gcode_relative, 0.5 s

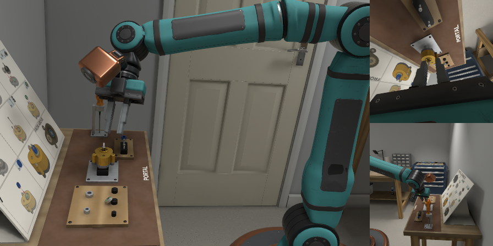R 645 -35 92, 18 53 -83, -95 33 1, 19. Camera 691 760 433, -24 -90 -36, -97 22 11

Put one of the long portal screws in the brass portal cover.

G91 G1 X-14.8 Y-21.7 Z-10.0 A3.0 B-1.6 C-31.1 S19.2
